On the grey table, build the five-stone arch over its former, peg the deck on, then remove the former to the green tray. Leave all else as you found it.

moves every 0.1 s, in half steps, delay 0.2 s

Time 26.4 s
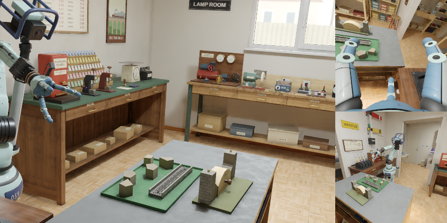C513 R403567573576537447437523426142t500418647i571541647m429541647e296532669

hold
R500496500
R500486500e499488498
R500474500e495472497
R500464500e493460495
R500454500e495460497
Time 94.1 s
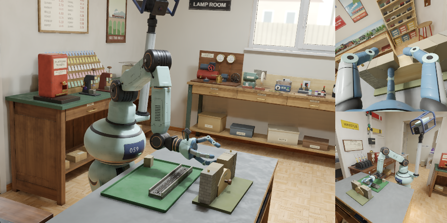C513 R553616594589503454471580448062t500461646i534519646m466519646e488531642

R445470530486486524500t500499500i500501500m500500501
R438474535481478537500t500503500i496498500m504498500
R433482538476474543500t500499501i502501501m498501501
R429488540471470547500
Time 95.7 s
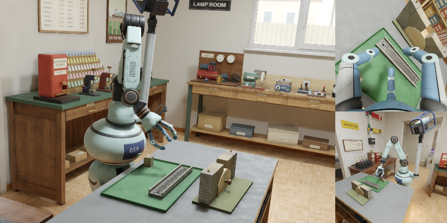C513 R505615624569571490498488401062t500461647i534519647m467520647e458494671

R462518526476456533500
R464520525476454533500
R464522525478454533500
R466526525480452532500
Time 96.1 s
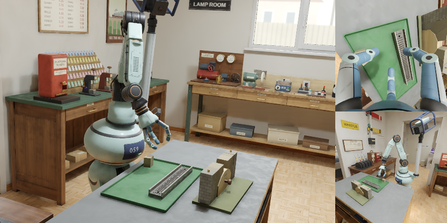C513 R496619630552585493534472411062t500461647i534519647m467520647e457491678

R469528523481452531500
R473532520485450528500
R477534516488452526500
R483534511489458522500
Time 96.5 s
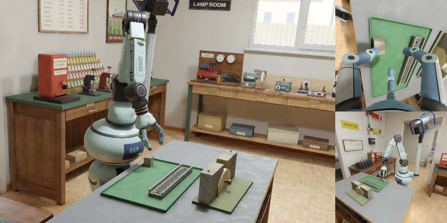C513 R487625636532594493570471435062t500461647i534519647m467520647e459490681

R491530508493466516500
R495520504498480510500
R500510503499492506500
R500504500
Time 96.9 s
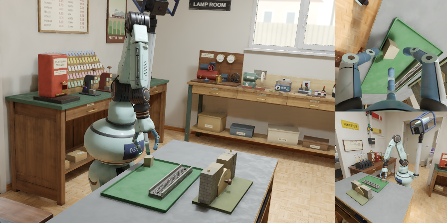C513 R483632638519598493591480464062t500461647i534519647m467520647e462492677

hold
hold
hold
R500514500
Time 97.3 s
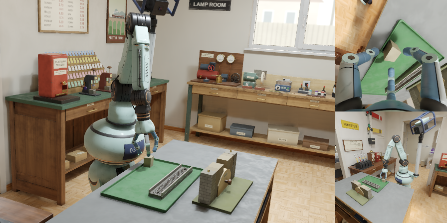C513 R483633638517598494593482467062t500461647i534519647m467520647e463492676

R500526500t500506500i495497500m506497500
R502530499500498500500t500512500i490494500m511494500
R502524499t500512500i490494500m511494500
R500512500t500512500i489494500m511493500
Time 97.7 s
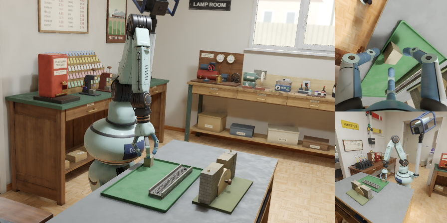C513 R483637638517598494593482467057t500464647i532518647m469518647e464494673

R498504501t500509500i499500500m502499499
Rt500501499i494497498m507496497
Rt500503497i488494495m513493494
Rt500507495i481490491m519490491
